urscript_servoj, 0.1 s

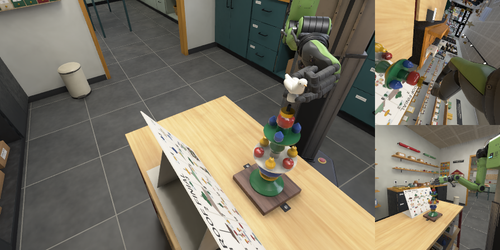R joints -5 1 121 -37 -77, 549 -205 1125, 76 -59 -28, 62 78 5, 7, tips 17 31 124, 16 59 125, 7 45 63, -10 43 56. Torso joints 890. Camera 975 -286 1403, -68 -28 -67, -31 95 -8
servoj([-0.0845, 0.0232, 2.1043, -0.6444, -1.3366])
rq_move(237)
set_thumb([0.017, 0.031, 0.124])
set_index([0.016, 0.059, 0.125])
set_middle([0.007, 0.045, 0.063])
set_ring([-0.010, 0.043, 0.056])
set_torso([0.890])

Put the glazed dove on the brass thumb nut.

servoj([-0.0817, 0.0260, 2.0998, -0.6636, -1.3654])
rq_move(255)
set_thumb([0.018, 0.058, 0.114])
set_index([0.021, 0.033, 0.113])
